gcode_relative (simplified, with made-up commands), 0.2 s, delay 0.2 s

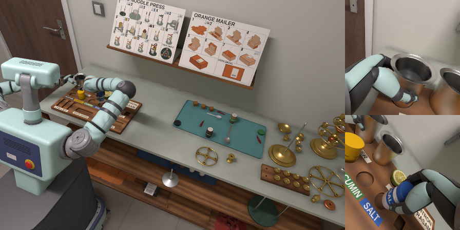R 568 3 93, 0 0 -100, 99 17 0, 32, tips 13 14 104, 18 60 105, 3 59 106. L 657 227 73, 43 -74 -51, -87 -49 0, 58, tips 12 -5 105, 17 -76 107, 4 -74 106. Base. Camera -331 -722 1056, 69 18 -70, 34 -93 9

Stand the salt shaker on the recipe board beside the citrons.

T1 G91 G1 X0.0 Y0.0 Z0.0 A0.0 B0.0 C0.0 S17.2
T2 G91 G1 X0.1 Y0.0 Z-0.3 A0.0 B0.0 C0.0 S42.6
